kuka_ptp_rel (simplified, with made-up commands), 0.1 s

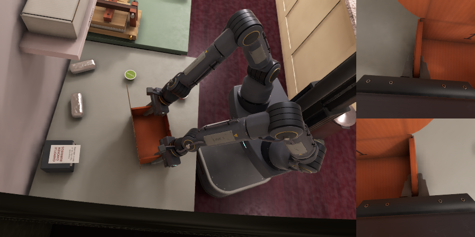R joints -21 42 -22 104 -65 10 68, 584 -188 21, 55 -5 -83, -8 -100 1, 8. L joints -38 54 -25 93 -41 13 55, 604 31 22, 57 -4 -82, -7 -100 0, 9. Torso joints 395. Base. Camera 739 267 1027, -26 -35 -90, -94 29 15

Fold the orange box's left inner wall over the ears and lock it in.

R: GRIP(0.0)
L: GRIP(8.1)
